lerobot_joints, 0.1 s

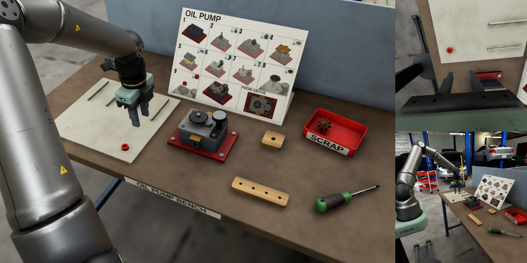R joints -59 40 -45 104 36 51 88, 500 228 124, 0 0 -100, 100 0 0, 38. Torso joints 586. Camera -47 -217 741, 64 31 -70, 43 -90 -1
{"j1.pos": -59.4, "j2.pos": 40.3, "j3.pos": -44.6, "j4.pos": 103.6, "j5.pos": 35.6, "j6.pos": 51.0, "j7.pos": 88.3, "grip.pos": 35, "t1.pos": 586.3}

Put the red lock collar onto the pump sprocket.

{"j1.pos": -62.9, "j2.pos": 41.6, "j3.pos": -42.8, "j4.pos": 105.3, "j5.pos": 37.3, "j6.pos": 48.1, "j7.pos": 91.4, "grip.pos": 35, "t1.pos": 586.2}
